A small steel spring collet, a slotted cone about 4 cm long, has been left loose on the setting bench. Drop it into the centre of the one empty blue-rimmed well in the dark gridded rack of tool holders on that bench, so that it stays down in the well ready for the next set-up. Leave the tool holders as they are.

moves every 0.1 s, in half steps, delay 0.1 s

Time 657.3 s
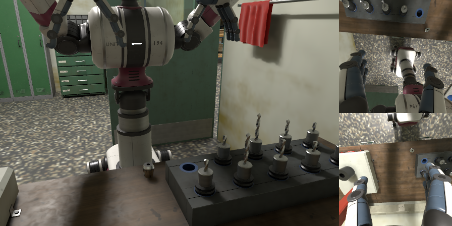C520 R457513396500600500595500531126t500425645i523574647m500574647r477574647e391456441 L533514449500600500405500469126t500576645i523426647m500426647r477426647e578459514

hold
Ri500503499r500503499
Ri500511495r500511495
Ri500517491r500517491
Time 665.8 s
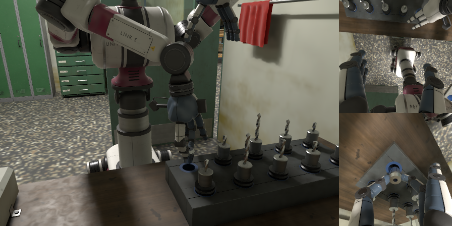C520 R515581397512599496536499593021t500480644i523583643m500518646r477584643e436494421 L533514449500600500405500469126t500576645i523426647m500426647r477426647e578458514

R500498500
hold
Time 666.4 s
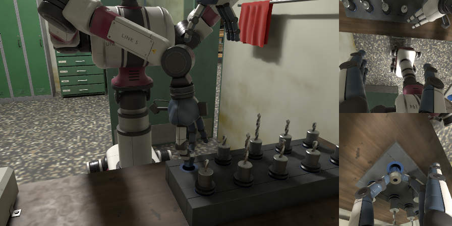C520 R515583396512599495536500593021t500480644i523583643m500518646r477584643e437495421 L533514449500600500405500469126t500576645i523426647m500426647r477426647e578458514

R500526500
R500522502
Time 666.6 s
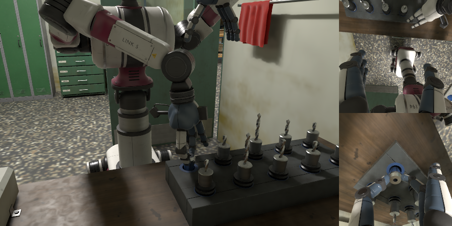C520 R515586396512599495536500593021t500480644i523583643m500518646r477584643e438497421 L533514449500600500405500469126t500576645i523426647m500426647r477426647e578458514

R500516500e500518494
R500508500500500498500e496512494
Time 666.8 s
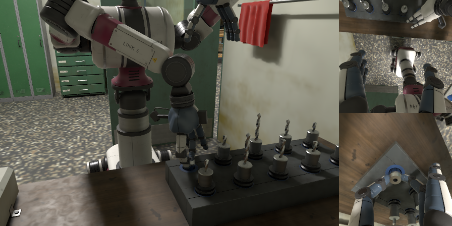C520 R515588396512599495536500593021t500480644i523584643m500518646r477584643e438499421 L533514449500600500405500469126t500576645i523426647m500426647r477426647e578458514

hold
hold
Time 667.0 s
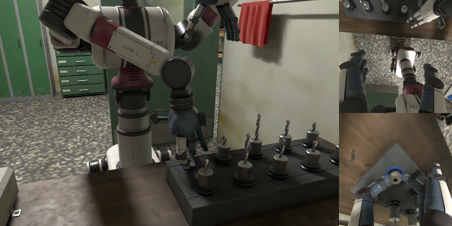C520 R515589396513599495536500593021t500480644i523583643m500518646r477584643e438500420 L533514449500600500405500469126t500576645i523426647m500426647r477426647e578458514

R500500500
Rt500507498i500504497m500489496r500504497
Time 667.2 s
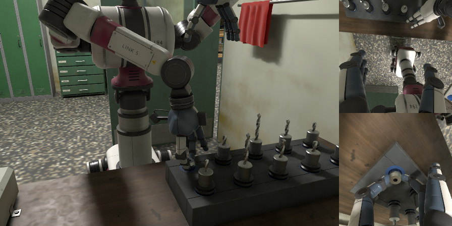C520 R515589396513599495536500593021t500480644i523583643m500518646r477584643e438500420 L533514449500600500405500469126t500576645i523426647m500426647r477426647e578458514

Rt500502499i500502499m500496499r500502499
R500496500t500499500i500501500m500501500r500501500
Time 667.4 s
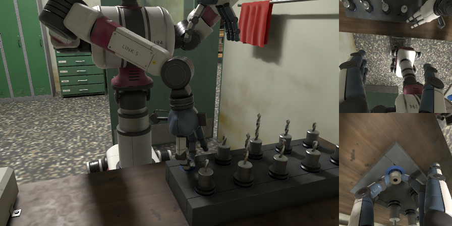C520 R515589396513599495536500593021t500480644i523583644m500518646r477583644e438500420 L533514449500600500405500469126t500576645i523426647m500426647r477426647e578458514

Rt500498500m500502500
R500492500t500497500m500503500
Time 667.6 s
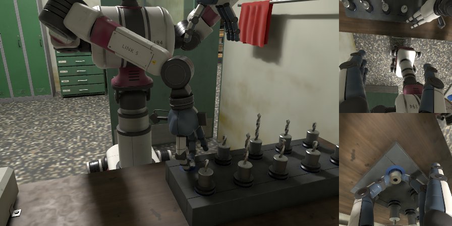C520 R515589396513599495536500593024t500478645i523584643m500520647r477584643e438500420 L533514449500600500405500469126t500576645i523426647m500426647r477426647e578458514

R500480502t500495500i500503499m500505500r500503499
R498464502t500486500i500510493m500514500r500510493
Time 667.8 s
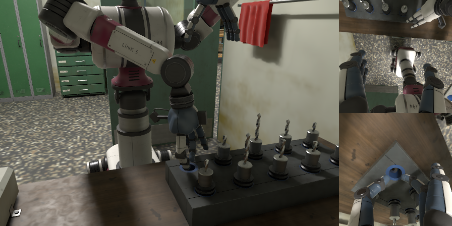C520 R515588396513599495536500593026t500477645i523584643m500521647r477584643e438499420 L533514449500600500405500469126t500576645i523426647m500426647r477426647e578458514

R494444504t500481500i500512491m500519500r500512491
R490424509i500509494r500509494
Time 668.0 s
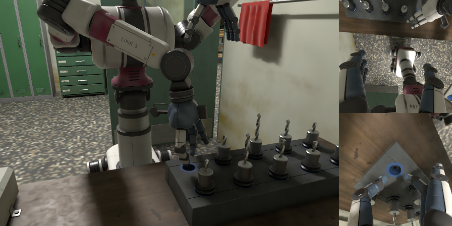C520 R515583397513599495536500593041t500470645i523588641m500528647r477588641e437497421 L533514449500600500405500469126t500576645i523426647m500426647r477426647e578458514

R487414513t500490500i500513489r500513489
R481412519i500510492r500510492e468446510
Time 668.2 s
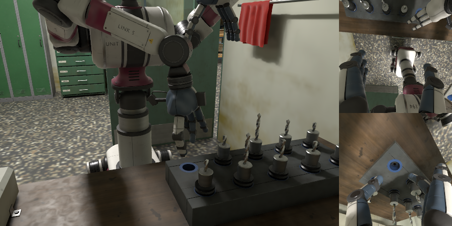C520 R514574398514599495536500593060t500461645i523593637m500538647r477593637e435492421 L533514449500600500405500469126t500576645i523426647m500426647r477426647e578458514

R473416523i500507494r500507494e463448512
R469424528i500504497m500501500r500504497e460452510
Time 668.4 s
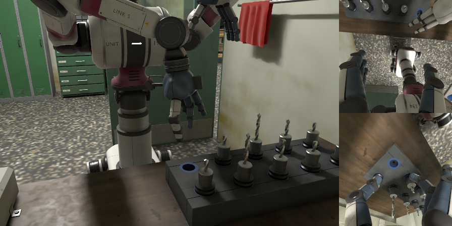C520 R512565400514599495536500593064t500458645i523600631m500540647r477600631e431486423 L533514449500600500405500469126t500576645i523426647m500426647r477426647e578458514

R473440525
R479458521
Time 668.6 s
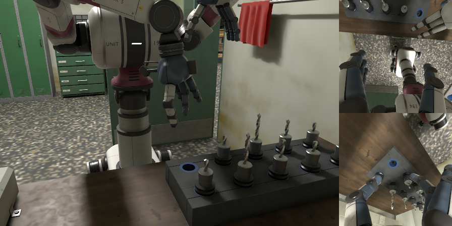C520 R508557403514599495536500593065t500458645i523602629m500540647r477602629e427480424 L533514449500600500405500469126t500576645i523426647m500426647r477426647e578458514

R489480511502500502500
R496494502
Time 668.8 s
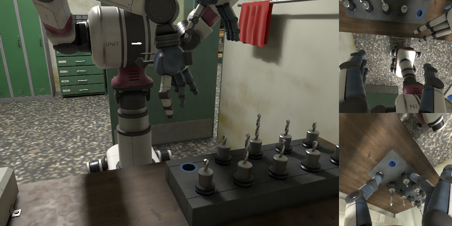C520 R506554405513599495536500593065t500458645i523602630m500541647r477602630e424477425 L533514449500600500405500469126t500576645i523426647m500426647r477426647e578458514

R500500500
hold
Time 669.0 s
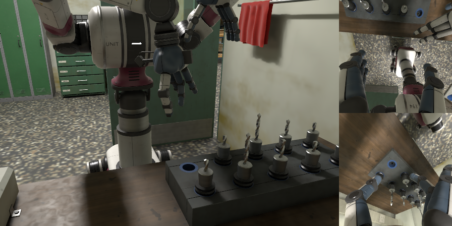C520 R506553405513599495536500593065t500458645i523602630m500541647r477602630e423476425 L533514449500600500405500469126t500576645i523426647m500426647r477426647e578458514

hold
hold
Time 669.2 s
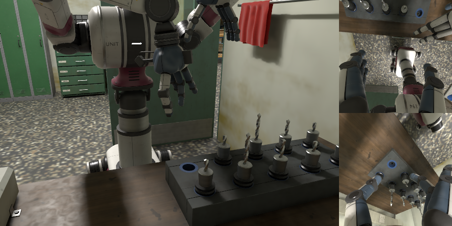C520 R506553405513599495536500593065t500458645i523602630m500541647r477602630e423476425 L533514449500600500405500469126t500576645i523426647m500426647r477426647e578458514

hold
hold
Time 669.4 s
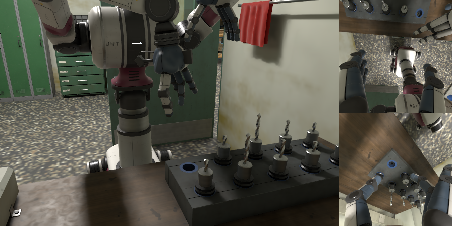C520 R506553405513599495536500593065t500458645i523602630m500541647r477602630e424476425 L533514449500600500405500469126t500576645i523426647m500426647r477426647e578458514

hold
hold
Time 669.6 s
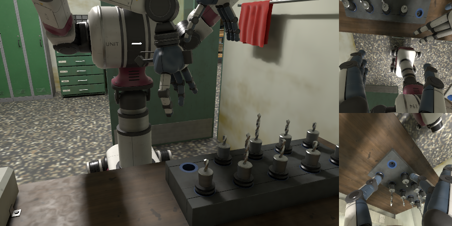C520 R506553405513599495536500593065t500458645i523602630m500541647r477602630e424476425 L533514449500600500405500469126t500576645i523426647m500426647r477426647e578458514

done
